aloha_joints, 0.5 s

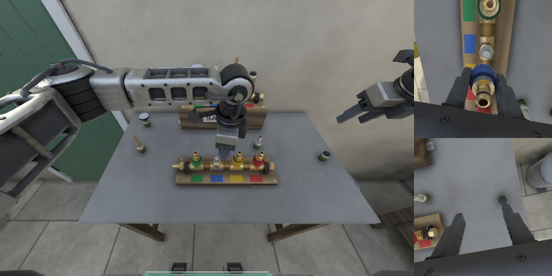R joints 76 86 -67 111 -96 80 25, 427 -415 223, 34 0 -94, 0 -100 0, 54. L joints 85 6 -89 94 -95 91 167, 375 -53 144, -1 0 -100, 98 -20 -1, 34. Torso joints 474. Base. Head 0 49. Camera 118 0 494, 66 0 -75, 0 -100 0
[1.481, 0.104, -1.557, 1.642, -1.652, 1.585, 2.907, 0.31, 1.323, 1.502, -1.170, 1.941, -1.678, 1.403, 0.436, 0.49, 0.474, 0.000, 0.000, 0.000, 0.000, 0.855]

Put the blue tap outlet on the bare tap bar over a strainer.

[1.449, 0.130, -1.584, 1.653, -1.690, 1.550, 2.912, 0.22, 1.323, 1.503, -1.170, 1.941, -1.678, 1.402, 0.436, 0.49, 0.474, 0.000, 0.000, 0.000, -0.001, 0.854]
